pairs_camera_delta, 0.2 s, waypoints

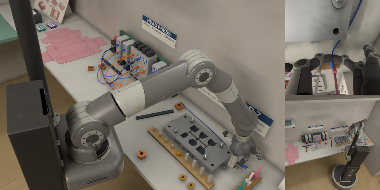R 459 325 1298, 14 81 56, 81 -42 41, 0, tips 0 -12 158, 30 101 173, 0 8 160, -30 100 174. Base. Camera 1107, 6 -75 -66

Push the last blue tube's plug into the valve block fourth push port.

position x=-25 y=-99 z=-30 rotation rx=-1.6 ry=-3.7 rz=-6.9 grip=+1 thumb thumb_x=+0 thumb_y=+19 thumb_z=-13 index index_x=+0 index_y=-6 index_z=+3 middle middle_x=+0 middle_y=-30 middle_z=-23 ring ring_x=+0 ring_y=-3 ring_z=+1 | base forward=+0 left=+0 turn_left=+0.0
